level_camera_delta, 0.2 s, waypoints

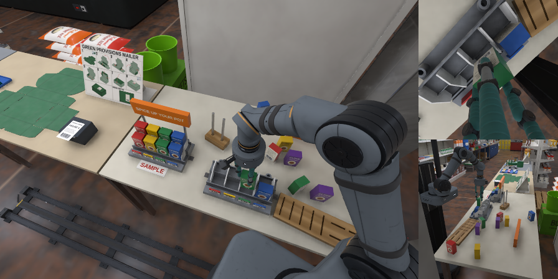R 144 656 310, 13 99 -4, 93 -14 -33, 42. Base. Camera 815, 0 81 59, 100 0 0

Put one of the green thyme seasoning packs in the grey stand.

R506514498500498501496 B500500500
